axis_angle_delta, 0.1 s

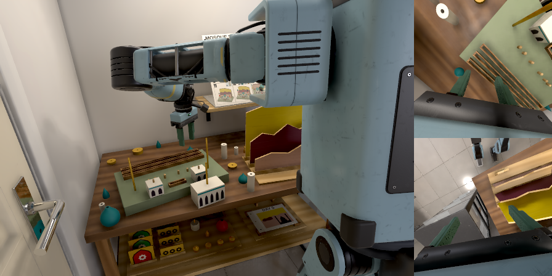R 341 -132 279, 0 0 -100, 0 100 0, 110. L 405 463 108, -1 -1 -100, -82 58 0, 55. Base. Camera -487 414 513, 91 -3 -41, -6 -100 -5

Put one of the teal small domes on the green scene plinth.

right position: 0.0 0.0 0.0
left position: 3.0 0.3 -0.7; rotation: 0.05 -0.03 -1.00 9.0
base: 0.0 0.0 0.0
